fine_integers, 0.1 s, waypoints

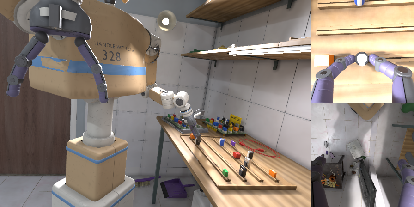R 241 -342 1139, 0 0 -100, 76 64 0, 126, tips 0 -74 146, 0 74 147. L 297 421 851, 40 32 -86, 62 -78 0, 22, tips 0 19 146, 0 -19 147. Base. Camera 546 -554 1204, -47 86 -19, 86 49 11
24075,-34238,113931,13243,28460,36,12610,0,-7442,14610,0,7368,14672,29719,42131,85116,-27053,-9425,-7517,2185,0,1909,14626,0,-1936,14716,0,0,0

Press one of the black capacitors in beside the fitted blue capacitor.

24078,-34241,113930,13243,28459,38,12610,0,-7436,14613,0,7360,14675,29747,42217,85204,-27061,-9429,-7511,522,0,409,14026,0,364,13716,25,48,-7
